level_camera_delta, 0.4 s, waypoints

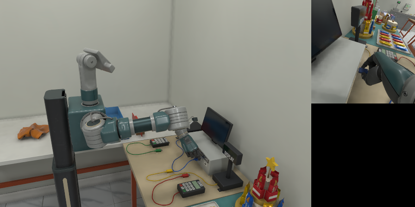R 251 765 1102, 40 91 10, 27 -2 -96, 0, tips 6 41 120, 15 66 126, 7 45 63, -10 43 56, -22 42 51. Base. Camera 825, 1 38 93, 100 -2 0

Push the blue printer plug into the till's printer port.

R506501508501498499500t513530485i509456477m500500500r500500500l501500501 B500500500
